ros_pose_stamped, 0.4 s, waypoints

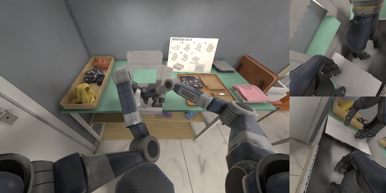R 544 -37 16, 0 0 -100, 34 94 0, 29, tips 15 25 124, 21 68 125, 4 70 125, -13 72 121, -27 73 110. L 546 87 103, -2 22 -97, -92 37 10, 36, tips 15 -23 124, 21 -74 125, 4 -75 125, -12 -76 122, -28 -78 109. Base. Head 0 49. Camera 110 -1 585, 66 0 -75, 0 -100 0
right_pose: {position: {x: 0.5440, y: -0.0365, z: 0.0161}, orientation: {x: -0.172, y: -0.985, z: -0.001, w: 0.001}}
right_gripper: {position: 0.0286}
right_thumb: {thumb_x: 0.0151, thumb_y: 0.0255, thumb_z: 0.1238}
right_index: {index_x: 0.0207, index_y: 0.0682, index_z: 0.1247}
right_middle: {middle_x: 0.0045, middle_y: 0.0700, middle_z: 0.1246}
right_ring: {ring_x: -0.0126, ring_y: 0.0716, ring_z: 0.1214}
right_little: {little_x: -0.0275, little_y: 0.0729, little_z: 0.1095}
left_pose: {position: {x: 0.5463, y: 0.0874, z: 0.1029}, orientation: {x: -0.551, y: 0.827, z: 0.099, w: 0.055}}
left_gripper: {position: 0.0360}
left_thumb: {thumb_x: 0.0150, thumb_y: -0.0231, thumb_z: 0.1236}
left_index: {index_x: 0.0209, index_y: -0.0736, index_z: 0.1252}
left_middle: {middle_x: 0.0040, middle_y: -0.0748, middle_z: 0.1251}
left_ring: {ring_x: -0.0125, ring_y: -0.0762, ring_z: 0.1218}
left_little: {little_x: -0.0275, little_y: -0.0783, little_z: 0.1093}
base: {forward: 0.0000, left: 0.0000, turn_left: 0.000}
head: {pan: 0.001, tilt: 0.849}

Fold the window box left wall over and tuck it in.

right_pose: {position: {x: 0.5434, y: -0.0371, z: 0.0089}, orientation: {x: -0.171, y: -0.985, z: 0.001, w: 0.001}}
right_gripper: {position: 0.0298}
right_thumb: {thumb_x: 0.0150, thumb_y: 0.0250, thumb_z: 0.1246}
right_index: {index_x: 0.0207, index_y: 0.0695, index_z: 0.1249}
right_middle: {middle_x: 0.0045, middle_y: 0.0702, middle_z: 0.1246}
right_ring: {ring_x: -0.0126, ring_y: 0.0716, ring_z: 0.1221}
right_little: {little_x: -0.0274, little_y: 0.0729, little_z: 0.1095}
left_pose: {position: {x: 0.5558, y: 0.0934, z: 0.1027}, orientation: {x: -0.423, y: 0.896, z: 0.109, w: 0.086}}
left_gripper: {position: 0.0455}
left_thumb: {thumb_x: 0.0148, thumb_y: -0.0182, thumb_z: 0.1241}
left_index: {index_x: 0.0217, index_y: -0.0819, index_z: 0.1257}
left_middle: {middle_x: 0.0041, middle_y: -0.0757, middle_z: 0.1252}
left_ring: {ring_x: -0.0125, ring_y: -0.0760, ring_z: 0.1217}
left_little: {little_x: -0.0276, little_y: -0.0790, little_z: 0.1090}
